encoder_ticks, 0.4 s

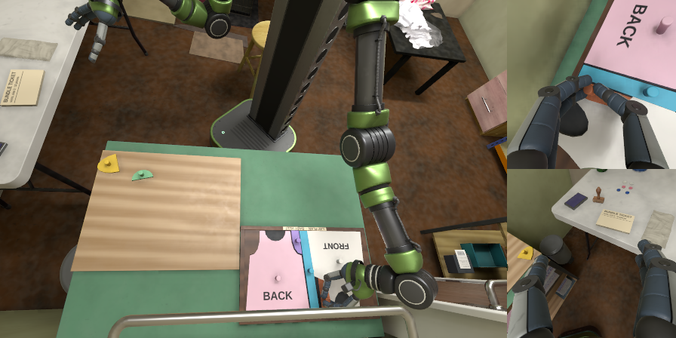R joints 23 2 131 50 -89 77, 569 -309 212, 77 -14 -62, -17 -98 0, 126, tips 0 -75 146, 12 74 147, -12 74 147. L joints 59 45 45 33 -109 -4, 525 710 49, 65 2 -76, -35 -88 -32, 3, tips 0 10 145, 12 -8 146, -12 -12 147. Torso joints 558. Base. Camera 695 418 766, -37 -17 -91, -71 69 15
2310,2068,3536,2613,1030,2926,126,0,-75,146,12,74,147,-12,74,147,2724,2560,2558,2424,804,2000,3,0,10,145,12,-8,146,-12,-12,147,558,0,0,2048

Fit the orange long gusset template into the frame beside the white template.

2310,2068,3536,2613,1030,2926,126,0,-75,146,12,74,147,-12,74,147,2724,2561,2550,2423,809,1996,0,0,5,143,12,-5,145,-12,-4,144,558,0,0,2048
